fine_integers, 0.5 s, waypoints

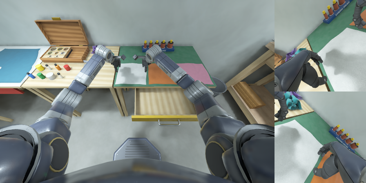R 675 -63 889, 0 0 -100, 99 12 0, 45, tips 15 17 125, 23 77 126, 6 77 125, -10 40 66, -22 39 59. L 674 158 888, -1 0 -100, -99 11 1, 45, tips 15 -17 124, 24 -77 126, 6 -77 125, -10 -40 66, -21 -39 60. Base. Head 0 56. Camera 106 0 1399, 56 0 -83, 0 -100 0
67485,-6250,88913,-20821,-23508,-12,4487,1486,1685,12472,2330,7657,12594,620,7689,12550,-983,4001,6605,-2157,3931,5903,67398,15765,88785,20923,-23388,-64,4487,1475,-1717,12435,2378,-7700,12566,620,-7708,12495,-1001,-3997,6596,-2135,-3858,5992,0,0,0,-11,9782

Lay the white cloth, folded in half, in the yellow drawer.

68118,-5769,83602,-21449,-22943,0,4540,1499,1646,12475,2327,7672,12594,616,7725,12546,-987,3995,6608,-2135,3934,5908,68407,15255,83484,21463,-22896,-46,4521,1486,-1686,12436,2376,-7716,12565,617,-7719,12491,-1009,-3997,6559,-2110,-3858,6000,-23,12,0,3,9780
